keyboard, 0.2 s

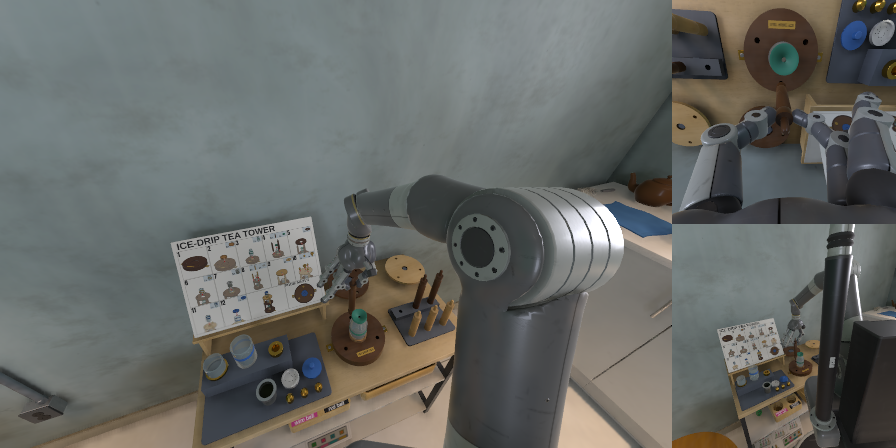R 55 594 504, -4 100 -2, -95 -4 -31, 18, tips 0 -22 175, 30 102 174, 0 20 177, -30 99 175. Base. Camera 810, 0 58 81, 100 0 0

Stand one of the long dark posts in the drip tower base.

> a2 f8 q1 x15
